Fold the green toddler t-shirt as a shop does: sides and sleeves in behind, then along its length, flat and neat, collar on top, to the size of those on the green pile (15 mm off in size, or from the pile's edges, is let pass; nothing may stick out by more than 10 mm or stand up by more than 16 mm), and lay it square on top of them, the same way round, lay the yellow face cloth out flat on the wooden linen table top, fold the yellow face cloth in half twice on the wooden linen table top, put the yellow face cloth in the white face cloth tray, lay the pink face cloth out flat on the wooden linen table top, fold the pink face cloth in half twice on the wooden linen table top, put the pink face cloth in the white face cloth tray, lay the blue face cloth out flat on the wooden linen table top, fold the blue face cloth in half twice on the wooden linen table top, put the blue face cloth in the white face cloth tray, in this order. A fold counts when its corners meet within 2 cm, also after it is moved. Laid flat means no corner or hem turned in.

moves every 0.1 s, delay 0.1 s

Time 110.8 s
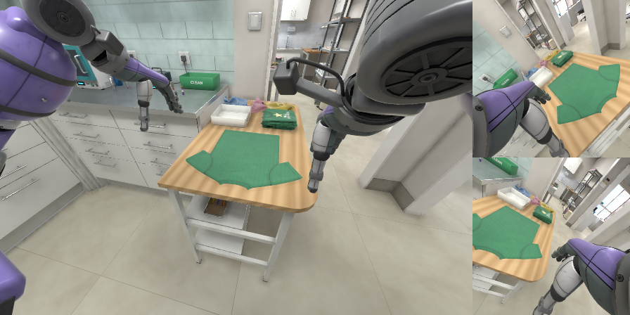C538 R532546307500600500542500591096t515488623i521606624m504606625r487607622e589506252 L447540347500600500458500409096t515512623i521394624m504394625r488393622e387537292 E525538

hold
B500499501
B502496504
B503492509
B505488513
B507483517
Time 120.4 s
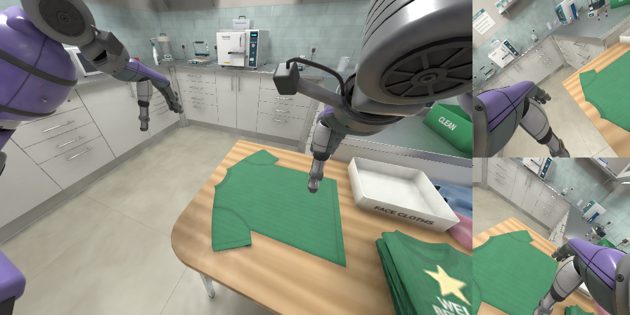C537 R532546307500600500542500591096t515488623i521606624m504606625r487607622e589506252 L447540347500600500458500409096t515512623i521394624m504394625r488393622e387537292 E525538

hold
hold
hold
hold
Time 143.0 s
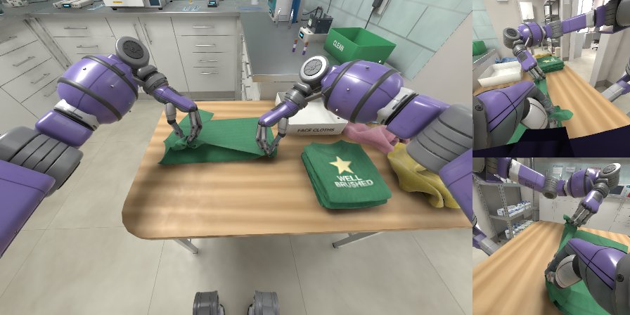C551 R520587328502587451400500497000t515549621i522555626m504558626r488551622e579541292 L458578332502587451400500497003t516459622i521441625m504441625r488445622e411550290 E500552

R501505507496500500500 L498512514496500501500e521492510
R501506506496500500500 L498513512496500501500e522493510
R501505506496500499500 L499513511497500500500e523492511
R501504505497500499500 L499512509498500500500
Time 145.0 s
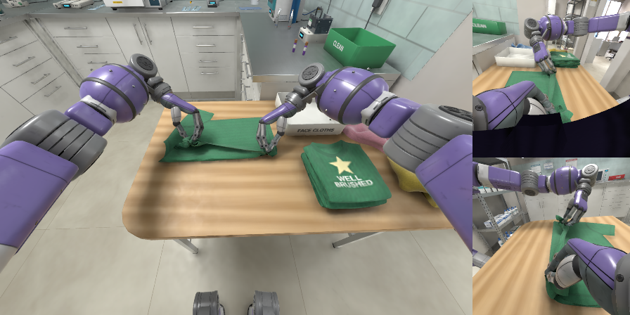C551 R521590332496578437402507516000t515549621i522555625m504558626r488551622e573543294 L457586340509578438403493478003t516459622i521441625m504440625r488445622e420548295 E500552

R501499501496513496500 L500500499495487504500
R501500500495513496500 L499500499495487504500
R501500500495514495500 L499499499495486504500
R501500500495514495500 L499500498495486504500
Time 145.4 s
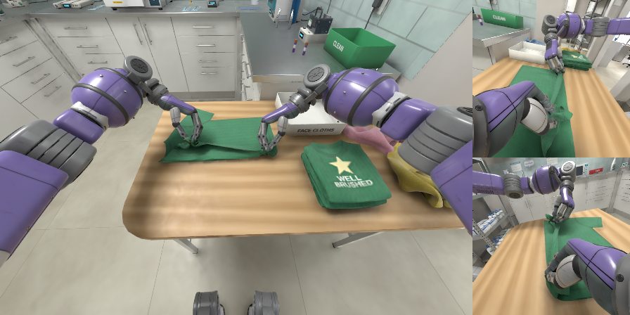C551 R521589332488574434407515533000t515549621i522554625m504558626r488551622e579542291 L457586339516574435409485460003t515459622i521442625m504440625r488445622e413551291 E500552

R501500500495515495500 L499500498495485504500
R501500500495515495500 L499500499494485504500
R501500500495515495500 L499500499494485504500e485501491
R501500500494515495500e513495492 L499500499494485504500
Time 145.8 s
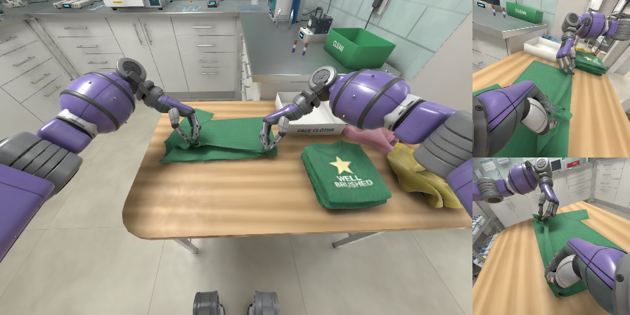C551 R521589332479570432417524550000t515549621i522554625m504558626r488551622e584542288 L458585339526570434421476444003t515458622i521442625m504440625r488445622e407553287 E500552

R502500500494515495500 L499500499495485505500
R502500500494515496500 L499500499494485504500
R501500500493516496500 L499500499493485504500
R501501500492515496500 L499501499492485503500
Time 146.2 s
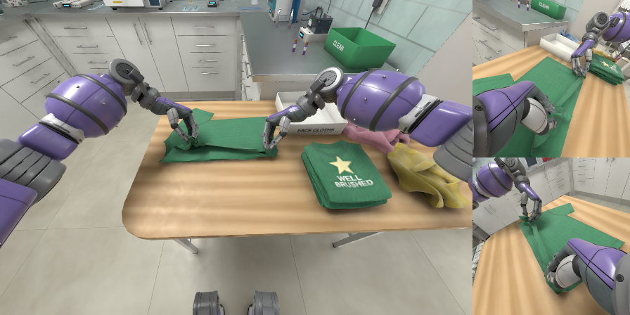C551 R521589332470567432429533563000t515549621i522554625m504559627r488551622e588540286 L458585338535567434434468432003t514458622i521442625m504440625r488445622e403553284 E500552

R501500500492515496500e508494495 L499502499491485503500
R502501500492515497500 L498501499491485503500
R501501500491514497500 L499501499491485503500
R502501500491514497500 L499501499491485502500
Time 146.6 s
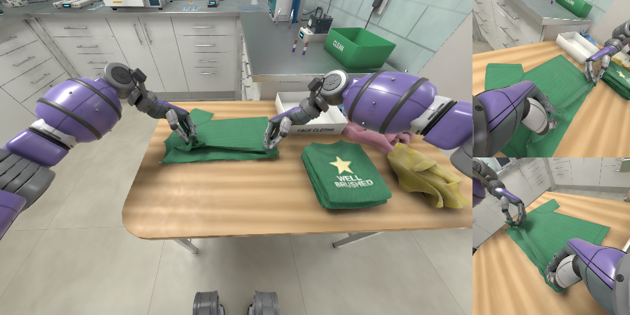C551 R521589332459561432446543572000t515549621i522554625m504559627r488551622e591538284 L458585338546561435451457425002t514458622i521442625m504440625r488445622e400554281 E500552

R501500501492514497500 L499501499491486502500
R501501500492515496500 L499501499491486502500
R501501500491514496500 L499501499492486503500
R502501500491514497500e505493497 L499501499492486503500
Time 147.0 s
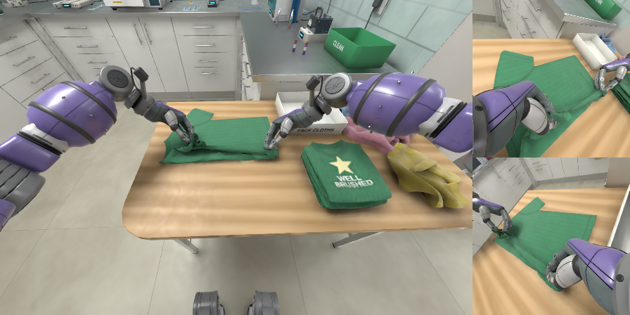C551 R521589332448555435463555575000t515549621i522554625m504559627r488551622e593537282 L458586337557554438468446422002t514458622i521442625m504441625r488445622e397554278 E500552

R501501500492513497500 L499501499492487503500e492496494
R501501500493513497500 L499501499492487502500
R501501500493513497500 L499500499492487502500
R501501500493513497500 L499501499492488502500
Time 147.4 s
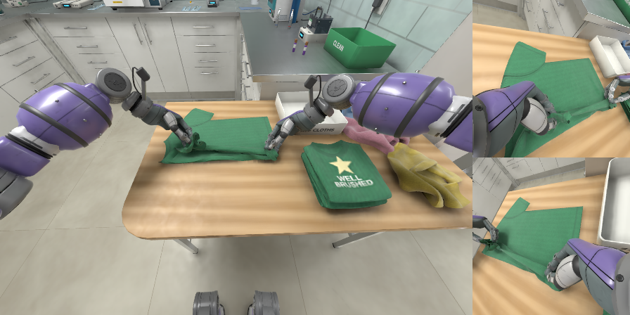C551 R521589333438550439480565574000t515549621i522554625m504559627r488551622e595535281 L458586337566550444485436425002t514458622i521442625m504441625r488445622e394553276 E500552

R501501499493512498500 L499501499493489502500
R501501500493511498500 L499501499493489502500t502493498
R501501500493510498500 L499501499493489502500
R501500500494510497500 L499501499494490502500
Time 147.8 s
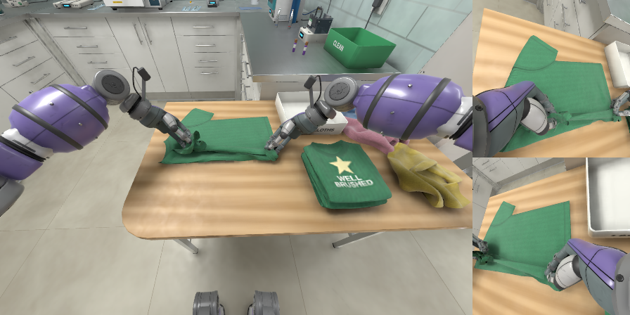C551 R521590333430546446495572569000t515549621i522554625m504559627r488551622e597534280 L458586337574546451499428431002t514458622i521442625m504441625r488445622e392553274 E500552

R501501500495509497500 L499501499495491502500r500501500
R501501500495508498500m500493497 L500501499495492501500
R500501500495508499500 L500501499495492501500t502494498i500505499
R500500500496507499500 L499501500496493501500t502495498
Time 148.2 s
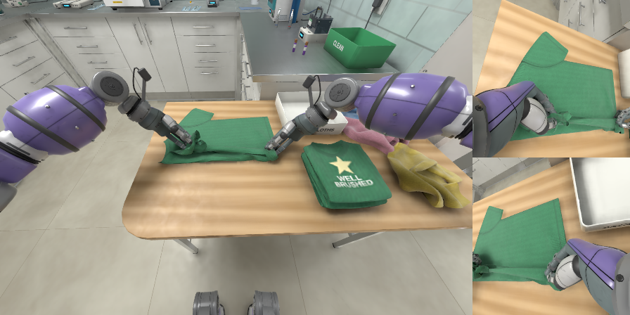C551 R521590333424544453507578562000t514548621i521554625m504558627r488551622e598532279 L458586337579544458511422438002t514458623i521442625m504441625r488446622e390552273 E500552

R500500499497506498500 L499500500496494501500
hold
L500500500499499501500t502496499i499504499
R501500501499500500500 L500500500i499503499m500502500
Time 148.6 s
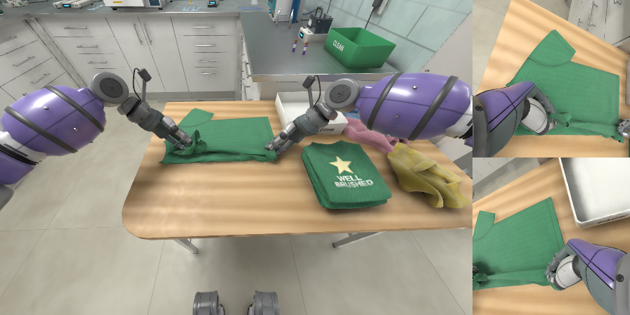C551 R521590333422544456512580559000t514548621i521554625m503558626r488551622e598532279 L458586337582543462516420443002t514459623i521443625m504441625r488446622e390552272 E500552

hold
R500500500 Lt501496499i500503499
Lt501497499i500502499r500501500
Lt501498500
Lt501499500i500501499
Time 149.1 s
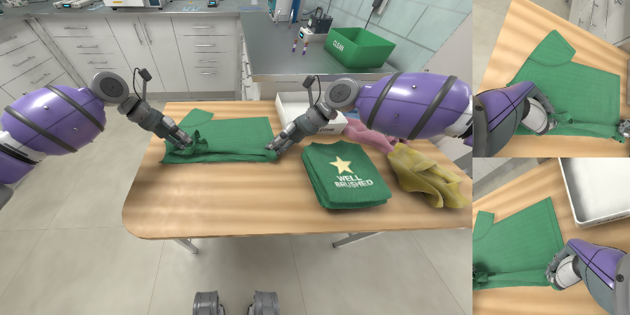C551 R521590333421544456512581558000t514548621i521554625m503558626r488551622e598532279 L458586337581544462516420443002t515460623i521443625m504442625r488447622e390552272 E500552

L500497499
R500498499501499500500e501495499 L500492498501502500500i500501500
R500495498502498500500 L500487498503503500500t501497499i500503500
R500493498503497500500 L500483497504504500500t501496498
R500494497503497500500 L500481495504505500500t501495498i500504499m501502499
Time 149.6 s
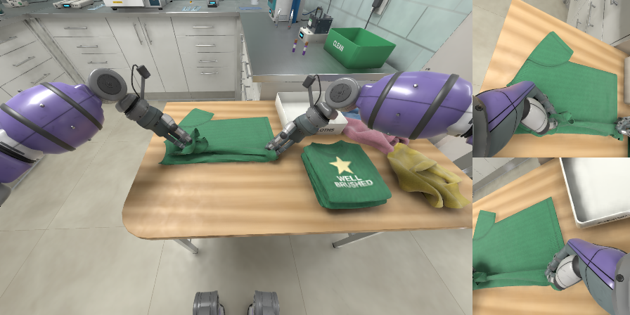C551 R521589333422544456512580559000t514548621i521554625m503558626r488551622e598531279 L458584336581544461515421441002t515460623i521443625m504442625r488447622e390551272 E500552

R500494497503496500500 L500480495504506500500t501495499
R500494496503496501500 L500481494504507500500t501492498i500505498m500503499
R500494496503495501500 L500483492504507500500t501490497i500506498
R500495495503495500500 L500485491505507500500t501489496i499507497m500504498r500501500
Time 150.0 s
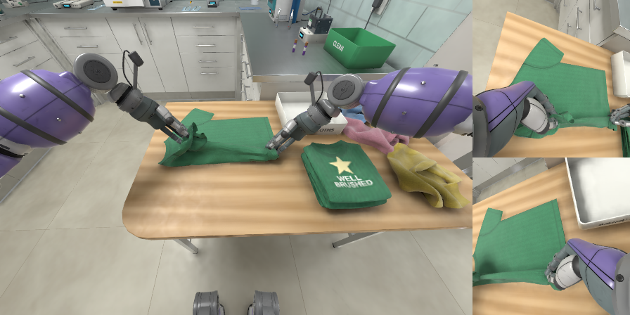C551 R521587331424546453508577564000t514548621i521554625m503558626r488551622e600530277 L458576334577547457509425435001t515459623i521443625m504443625r488447622e388548272 E500552

R500496494504495500500 L500488490505508500500t501489496
R500497494504495500500 L500493489505508500500e494494495
R501499494504494500500 L501497487505508500500
R500500494505493500500 L501499487505507500500
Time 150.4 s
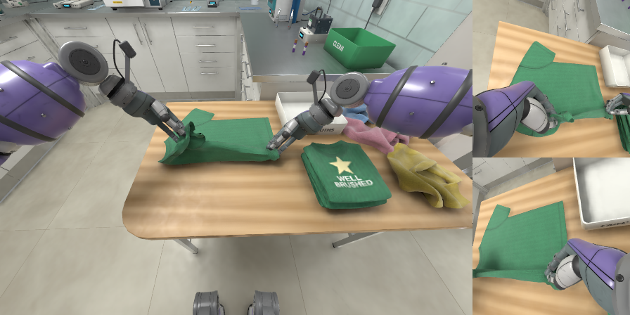C551 R521585329428548450503573568000t514549621i521554625m503558627r488551622e601530276 L458572329572551452502430429001t515459623i520443625m504443625r488448622e386546270 E500552

R500500493505492500500 L501501486505507500500
R500500493505493500500 L501501485505507500500
R500500493505493500500 L501501484505507500500
R500501493504494500500 L501502484504507500500
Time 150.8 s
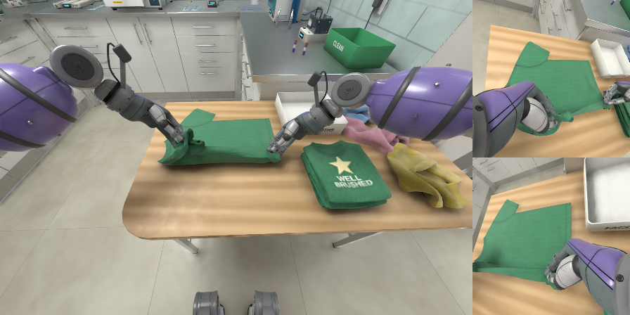C551 R521585326433552447496569572000t514549621i521554625m503558627r488551622e601530275 L458572324567554450496435424001t515458623i520443625m504443625r488448622e384546267 E500552

R500501494504494500500 L501503485504506500500
R500502495503495501500 L501503486503505500500
R500501495503496501500 L500503488503504500500
R501501496502497500500 L501503491502503500500
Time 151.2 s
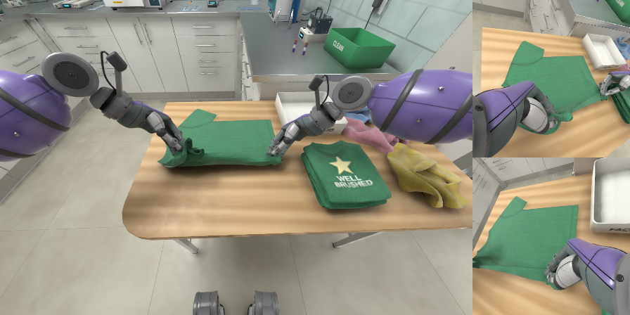C551 R521586323437555445489564576000t514549621i521554625m503558627r488551622e603531274 L458573317562557447489439421001t515458623i520443625m504443625r488448622e381546263 E500552

L500501495501502500500
hold
hold
hold
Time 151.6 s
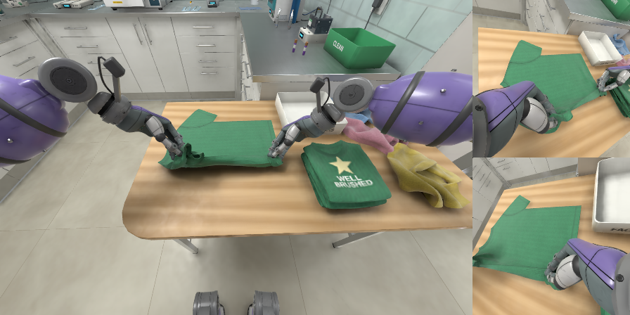C551 R521586322439556444488563576000t514549621i521554625m503558627r488551622e603531274 L458574315561558447487441421001t515458623i520443625m504443625r488448622e380546262 E500552

hold
R500501499 L500503499
R500503498 L500506498500499500500
R501505497500501500500 L500509497499498500500
R501505497499501500500 L500509497499498500500
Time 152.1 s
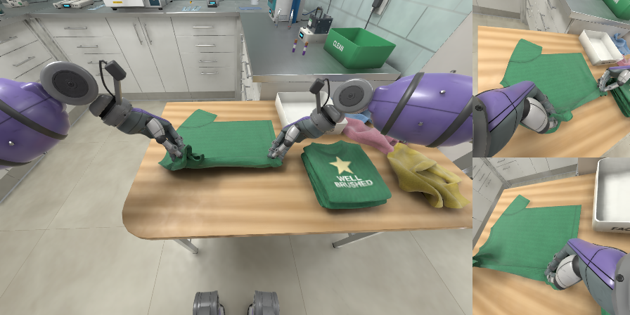C551 R521587322438556444488563577000t514549621i521554625m503558627r488551622e603531273 L458576315562558447488440421001t515458623i520443625m504443625r488448622e380547261 E500552

R501505497499501500500 L500510498498498500500
R501505498499502500500 L500511500498497501500
R501505500498504500500 L500512502497496501500
R501505501496505500500 L500512504496495500500
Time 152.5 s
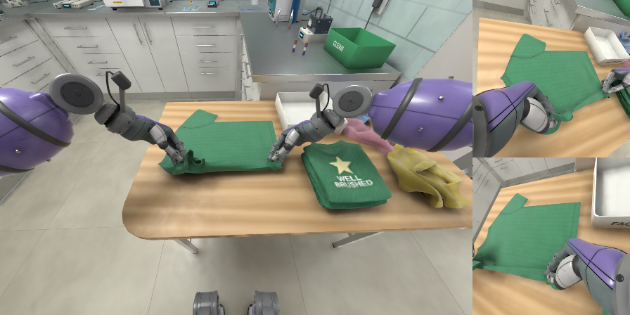C551 R522589321437555445490564576000t514549621i521554625m503558627r488551622e603532273 L458579314563557448491438422000t515458623i520443625m504443625r488448622e380547260 E500552

R501505502496505500500 L500512508496493500500
R501504503496505499500 L499511511496493500500
R502502504496506499500 L499508512495492500500
R501501504496507500500e499496502 L499505512494492500500
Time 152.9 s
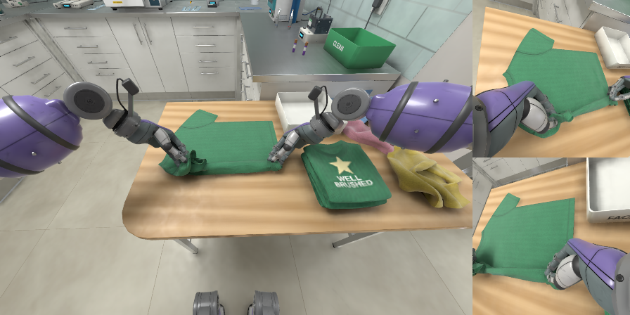C551 R522591322433552447496569573000t514549621i521554625m503558627r488550622e603532273 L458584318568554450498434425000t515458623i520443625m504443625r488448622e381549261 E500552

R501501504496507500500 L500503512495492500500
R501500504496506500500 L500502512495493500500
R501500504496505500500 L499501512496493500500
R501500503497504500500 L500501510496494500500
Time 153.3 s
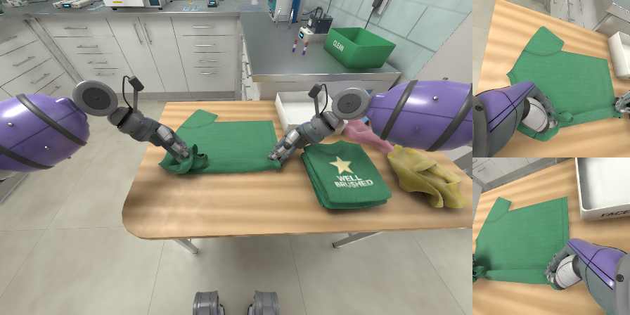C551 R522590324428549450502573569000t514549621i521554625m503558627r488550622e603531273 L459585323573550454506428431000t515458623i520443625m504443625r488448622e383550264 E500552

R500500502 L500500506
R500500501499501500500 L500500502
hold
hold
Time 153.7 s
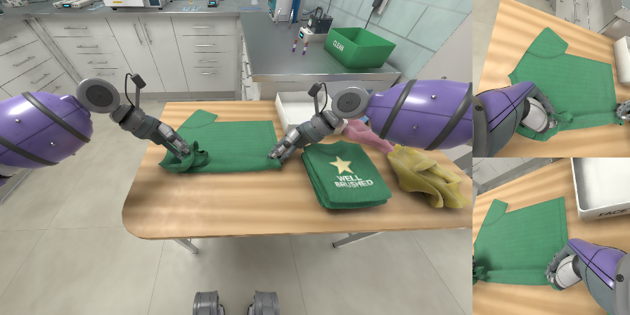C551 R522590325427548451504575567000t514548621i521554625m503558627r488550622e603531274 L459585325575549456508426433000t515458623i520443625m504443625r488448622e384551265 E500552

hold
L499500504498498500500
R500500501 L498501508497495499500
R500499503 L498502512495493499500
R500499503 L498503513494492499500
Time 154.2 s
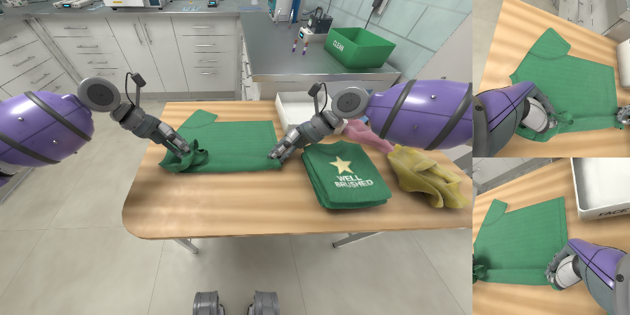C551 R522590325427548451504575567000t514548621i521554625m503558627r488550622e602531274 L458585327578547458511424436000t515458623i520443625m504443625r488448622e385551266 E500552

R501500504 L498503514493491500500e505498508
R501500504 L498504514493490500500
R500500503 L498505513494490500500
R499500503 L498507510494490500500
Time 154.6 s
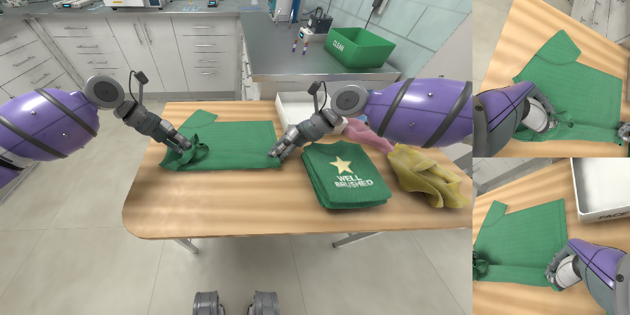C551 R522590326427548451504575567000t514548621i521554625m503558627r488550622e602531275 L458587334583542464519418446000t515458623i520443625m504443625r488448622e387551270 E500552

R500501503 L498506508495492500500
R500501503 L498505507495493500500
hold
hold
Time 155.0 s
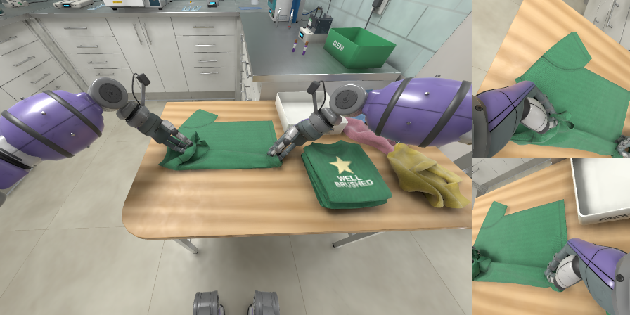C551 R522590327427548451504575567000t514549621i521554625m503558627r488550622e601531275 L457589337587540470523414454000t515458623i520443625m504443625r488448622e388552271 E500552

L500500500
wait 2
L499500500
L498499499t501493497i500505498m500502499r500498500
Lt500501500i500501500m500499500r500495500
L498499499t500507501i501497500m500497500r500492500
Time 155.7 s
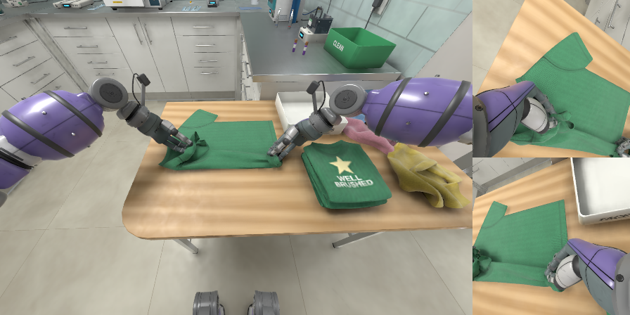C551 R522590327427548451504575567000t514548621i521554625m503558627r488550622e601531276 L457588336587540470523415454000t515459623i521443625m504443625r488447622e388552270 E500552

L498499499t500509501i500495500m500496500r500492500
L497499499i500496501m500498501r500496500
L497499500t500507501i500494501m500495501r500494500
L497499501t500503500i500498500m500497500r500497500
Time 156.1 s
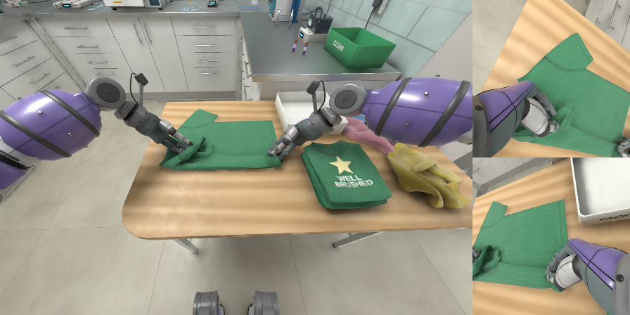C551 R522590327427548451504575567000t514548621i521554625m503558627r488550622e601531275 L456588336587540470523415454013t515467624i521439625m504439625r488439622e388552270 E500552

L497498501t500507500i500494500m500493500r500493500
L497498501t500501500i500499500m500499500r500499500
L495498503t500505500i500495500m500495500r500495500
L493498505t500502500i500498500m500498500r500498500
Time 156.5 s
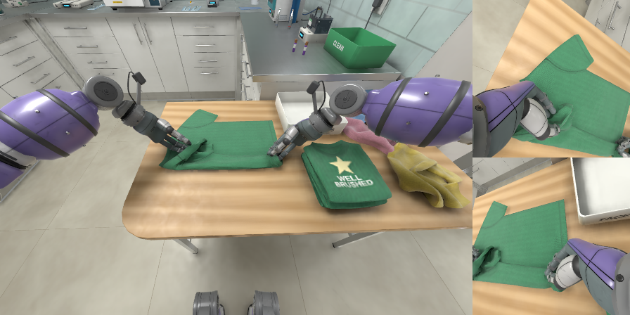C551 R522590327427548451504575567000t514548621i521554625m503558627r488550622e601531275 L455588336587540470523415454024t515472624i521434626m504434625r488433622e388551270 E500552

L491498508t500504500i500496500m500496500r500496500
L489498510t500502500i500499500m500499500r500499500
L488498511t500502500i500498500m500498500r500498500
L487497512501501500500
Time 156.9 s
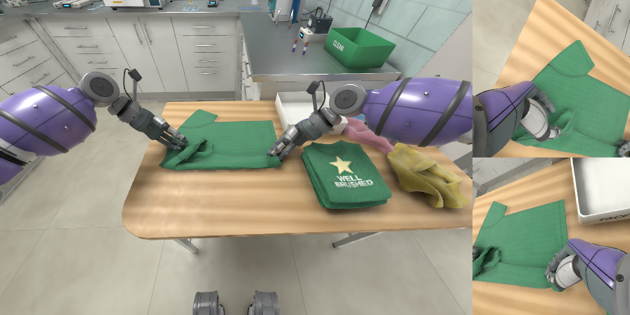C551 R522590327427548451504575567000t514548621i521554625m503558627r488550622e601531275 L451587339587540470523415454030t515475624i521431626m504431625r488430622e388551271 E500552

L487496513503504500500
L488494513505507500500
L489492512506509501500
L488490511506509501500
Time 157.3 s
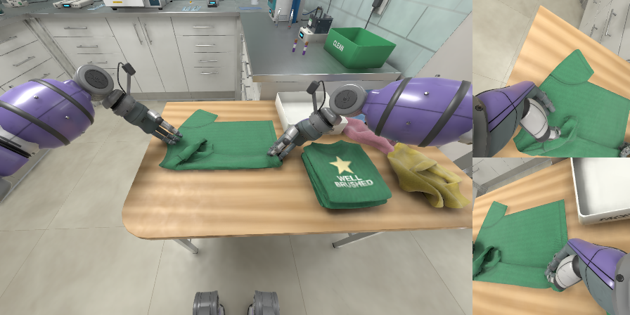C551 R522590327427548451504575567000t514548621i521554625m503558627r488550622e601531275 L446585344585541467521416450032t515476624i521430626m504430625r488429622e391550274 E500552

L489490510506508500500
L489490510505507500500
L491492509504506501500
L493492508504504501500
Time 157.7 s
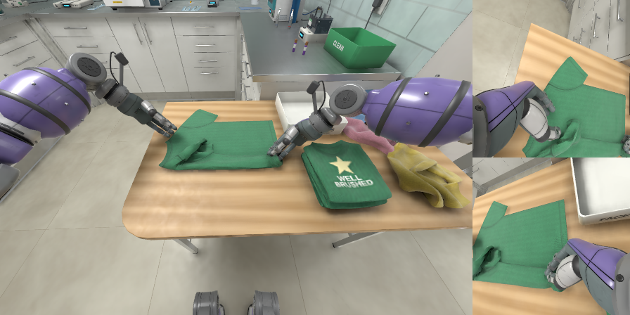C551 R522590327427548451504575567000t514548621i521554625m503558627r488550622e601531276 L440581349580545460514421440032t515476624i521430626m504430625r488429622e394547279 E500552

L496496504502503500500
hold
L500500500500500500500
hold
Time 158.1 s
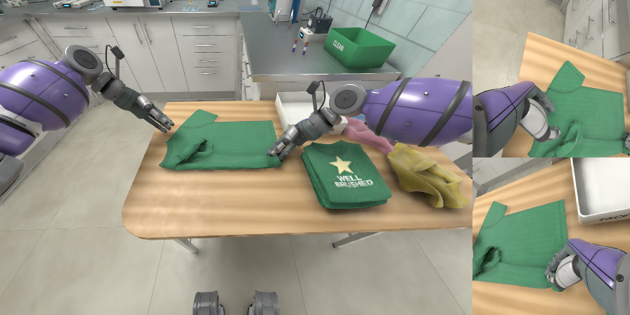C551 R522590327427548451504575567000t514548621i521554625m503558627r488550622e601531276 L439579350579546458512423438032t515476624i521430626m504430625r488429622e395546280 E500552

hold
R501500500
R501499501
R502499502t502501500i499495498m501494497r500501500
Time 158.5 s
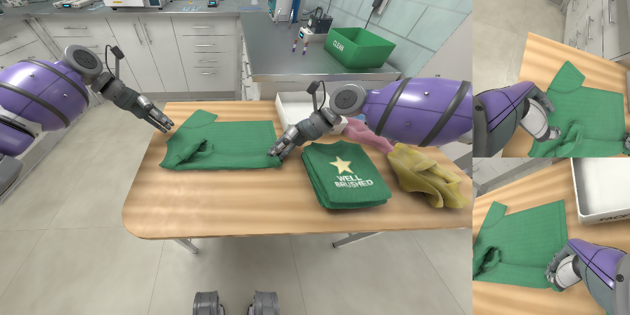C551 R522590328427548451504575566000t514548621i521554625m503558627r488550622e601531275 L439579350579546459512423438032t515476624i521430626m504430625r488429622e395546280 E500552

R502499503t501493502i499500499m501497498r499505500
R502499503t501489503i500503500m501499499r500507500
R502499502t501487504i500504500r500507500
R502498502t501485503i500507501m500502499r500506500
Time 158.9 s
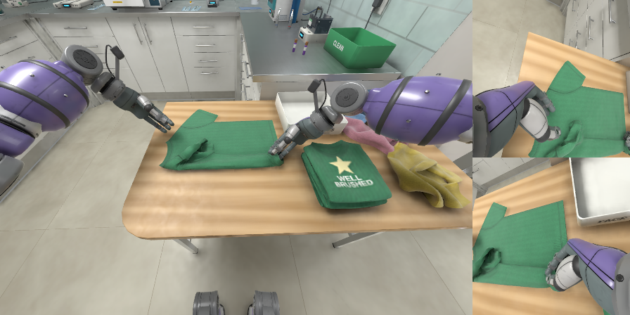C551 R523590329427548451504575566002t515539624i521556625m504558626r488557622e601531276 L439579350579546459512423438032t515476624i521430626m504430625r488429622e395546280 E500552

R503498502t500492502r500503500
R502498503t500493500i500510500m500506498r500506500
R502499503t500500499i500505500m501502499r500502500
R502498503500499500500t500496499i499510499m501507499r500506500
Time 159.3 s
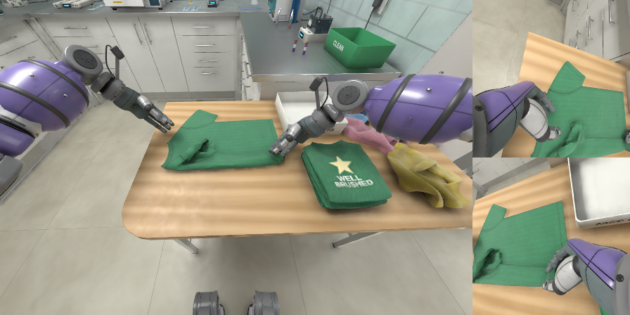C551 R524589330427548451504575567019t515530625i521564625m504564625r488563622e601531276 L439579350579546459512423438032t515476624i521430626m504430625r488429622e395546280 E500552

R503497503501498500500t500498500i499506500m500504500r500503500
R505495505503497500500t500495500i499508500m500505499r500505500
R506494507504495500500t500496500i500506500m500503499r500504500
R506493509504494500500i500505500m500502500
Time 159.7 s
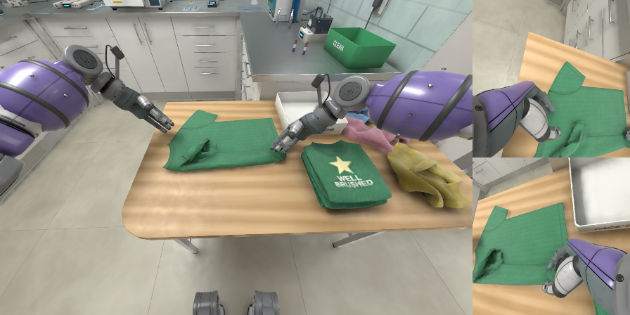C551 R526588331429549450501572569030t515526624i521571625m504571624r488568622e601531276 L439579350579546459512423438032t515476624i521430626m504430625r488429622e395546280 E500552

R506492510504493500500t500498500r500502500
R504490510506492500500i500502501
R502489510508489500500t500502500i500503501m501501500
R500488511509487500500t500507499i500499500m500499500r500499500
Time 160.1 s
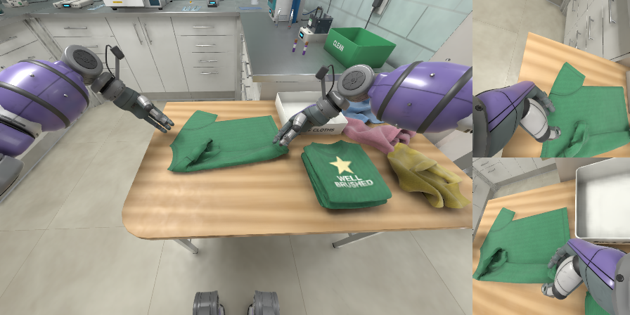C551 R528584335435554446493566574034t515525624i521574625m504573625r488570622e599531278 L439579350579546459512423438032t515476624i521430626m504430625r488429622e395546280 E500552

R501488511510486500500t500499500i500496500m500497500r500501500
R500487511510486500500t500503500i500497500m500498500r500499500
R500487511509487500500t500495500i500497500m500498500r500501500
R499487510508488500500m500498500r500501500e490494510
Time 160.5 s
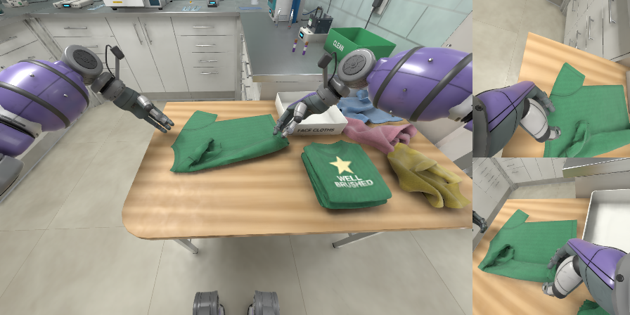C551 R528579340446561442477556580029t515527624i521571625m504571625r488569622e595530282 L439579350579546459512423438032t515476624i521430626m504430625r488429622e395546280 E500552

R500488509508489500500t500496500i500498500e492494508
R500490508507490500500e493495506
R500491507506492501500
R499494504m501500500
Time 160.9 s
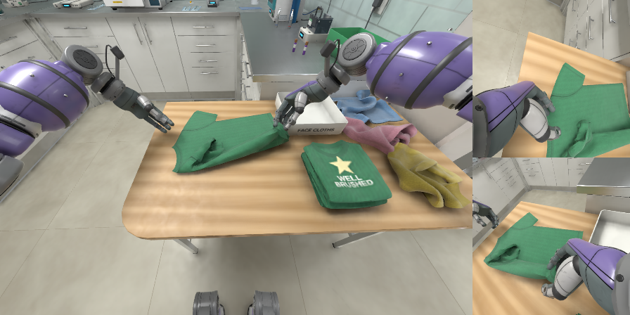C551 R529575343454566441467549581031t515524624i521570625m504569625r488571622e593528284 L439579350579546459512423438032t515476624i521430626m504430625r488429622e395546280 E500552

R500498501501498500500
R500500500
hold
Rm500501500
hold
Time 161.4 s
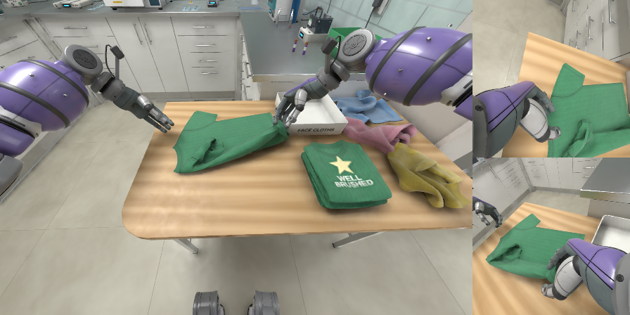C551 R529574343456567441464547581031t515524624i521570625m504570625r488571622e592528285 L439579350579546459512423438032t515476624i521430626m504430625r488429622e395546280 E500552

hold
L502499500502503500500
Ri499500500 L504498500504505500500t500501500
L505498500505507500500
L505498500505507500500i500499500m500499500
L505497500506508500500
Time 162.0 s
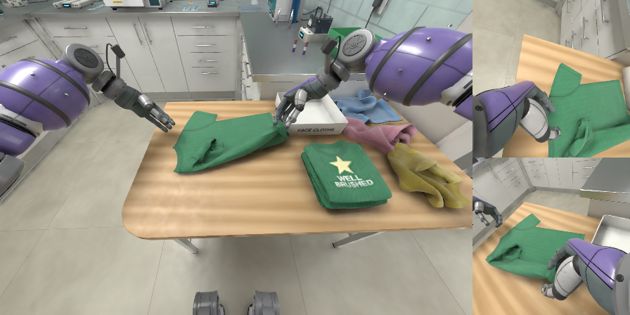C551 R529574343456567441464547581031t515524624i521570625m504570625r488571622e592528285 L440579350576548456509426434032t515477624i521430626m504430625r488429622e395546280 E500552

L506497500506509500500t500501500r500499500
L507497499506509500500
L507497499507510501500
L507497499508511501500
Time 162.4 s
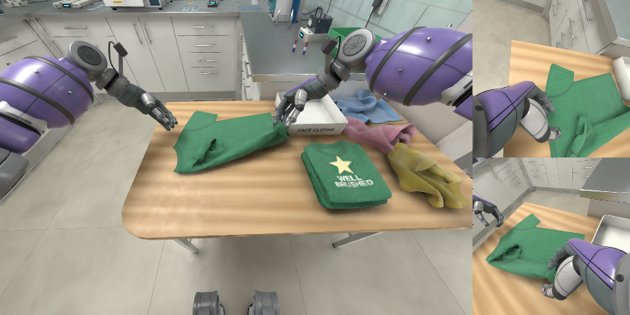C551 R529574343456567441464547581031t515524624i521570625m504570625r488571622e592528285 L442578350570552451500431427034t515477624i521429626m504429626r488428622e397546282 E500552

Rm500501501 L508497500508511500500t500501500i500499500m500499500r500499500
L509497500508511500500
L508497499508512500500i500499500e502496503
Ri500499500 L509497499509513500500
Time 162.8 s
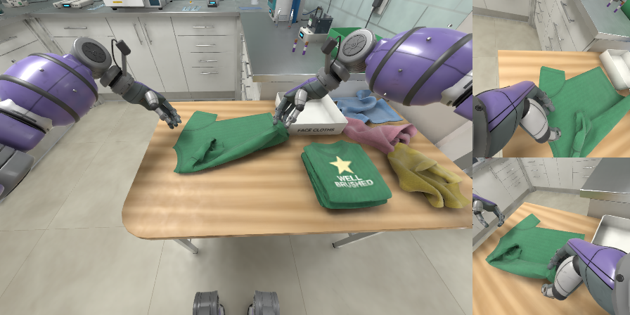C551 R529574343456567441464547581032t515524624i521570626m504570626r488571622e592528285 L445577350562558447489440421035t514478624i521428626m504428626r487427622e398546283 E500552

L509497499509513500500t501501500i500499500m500499500r500499500
Rm500500499 L510498499509513500500
L509498498509513501500t500501500
Ri500499499 L509498498509514501500t500501500
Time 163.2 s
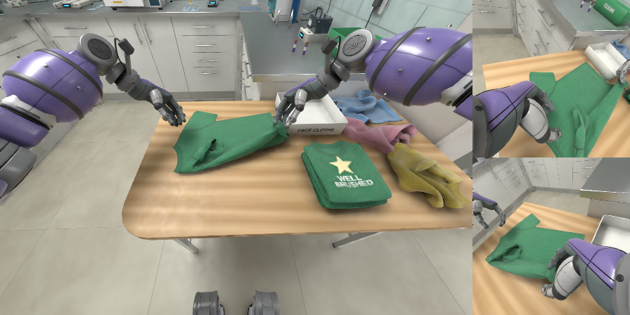C551 R529574343456567441464547581032t515523624i521570626m504570625r488571622e592528285 L449576349551566444472451417037t515479624i521427626m504427626r487426622e400545284 E500552

L510498498510514500500t500501500i500499500m500499500r500499500
L511498499510514500500t500501500
L510498498510514500500t500501500
L510498498510515500500
